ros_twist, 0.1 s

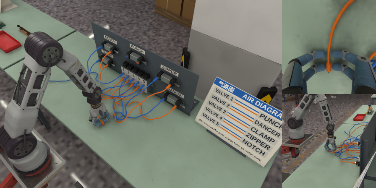R 683 -46 -2, -2 -8 -100, 98 -22 0, 13, tips 19 -15 130, 18 14 129, -18 15 130, -18 -15 130. Base. Camera 278 -740 1089, 50 45 -74, 65 -76 -2

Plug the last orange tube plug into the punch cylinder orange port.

twist: {linear: {x: -0.004, y: -0.005, z: -0.005}, angular: {x: 0.03, y: -0.02, z: 0.00}}
gripper: {position: 0.015}
thumb: {thumb_x: 0.000, thumb_y: 0.000, thumb_z: 0.000}
index: {index_x: 0.000, index_y: 0.000, index_z: 0.000}
middle: {middle_x: 0.000, middle_y: 0.000, middle_z: 0.000}
ring: {ring_x: 0.000, ring_y: 0.000, ring_z: 0.000}
cmd_vel: {linear: {x: 0.000, y: 0.000}, angular: {z: 0.00}}
